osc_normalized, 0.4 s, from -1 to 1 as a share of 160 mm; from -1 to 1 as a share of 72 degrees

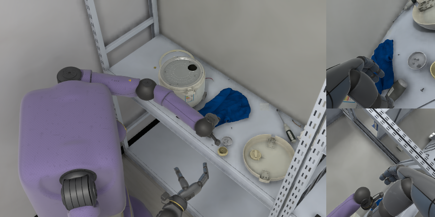R 448 -216 242, 17 99 0, 98 -17 8, 83, tips 17 -11 104, 26 92 107, 7 92 107. L 598 51 78, -16 28 -95, -74 -67 -8, 46, tips 17 -9 106, 26 -71 107, 7 -71 107. Camera 282 -862 1445, 8 61 -79, 98 -20 -6

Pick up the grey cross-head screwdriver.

[0.000, 0.000, 0.000, 0.000, 0.000, 0.000, -1.00, 0.000, 0.000, 0.000, 0.000, 0.000, 0.000, 0.000, 0.000, 0.000, 0.000, 0.024, -0.074, 0.000, 0.000, 0.000, -0.12, 0.000, 0.000, 0.000, 0.000, 0.000, 0.000, 0.000, 0.000, 0.000]
